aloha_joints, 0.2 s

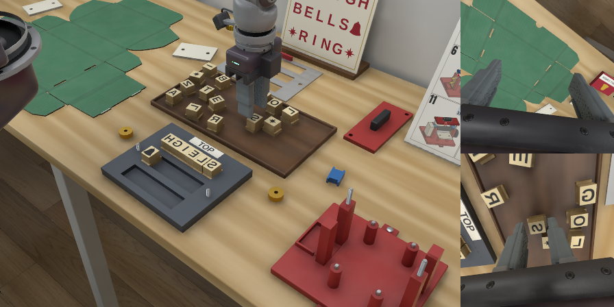R joints 25 68 6 88 -1 19 89, 447 -371 855, -1 0 -100, 92 -39 -1, 30. L joints 1 25 24 95 0 36 -1, 459 198 1052, 0 0 -100, 0 100 0, 94. Torso joints 830. Base. Camera -277 -563 1396, 71 23 -66, 30 -95 -1
[0.025, 0.441, 0.411, 1.664, -0.001, 0.625, -0.024, 1.00, 0.437, 1.184, 0.098, 1.539, -0.018, 0.330, 1.548, 0.32, 0.830, 0.000, 0.000, 0.000]

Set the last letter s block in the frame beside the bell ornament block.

[0.025, 0.441, 0.411, 1.664, -0.001, 0.625, -0.024, 1.00, 0.437, 1.190, 0.101, 1.537, -0.022, 0.319, 1.553, 0.32, 0.830, 0.000, 0.000, 0.000]
